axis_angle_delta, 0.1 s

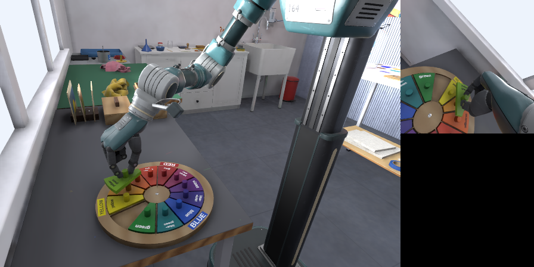R 525 -28 79, 0 0 -100, 98 21 0, 2, tips 15 35 124, 16 59 126, 6 44 63, -10 42 57, -21 41 51. Base. Camera 573 451 425, -40 -79 -46, -90 42 6

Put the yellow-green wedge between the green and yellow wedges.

position: -0.1 4.6 -0.2; rotation: 0.01 0.01 1.00 5.5; gripper: 0.0; thumb: 0.1 0.7 -0.2; index: 0.2 -0.7 -0.3; middle: 0.0 0.1 -0.1; ring: 0.0 0.0 0.0; little: 0.0 0.1 -0.1
base: 0.0 0.0 0.0
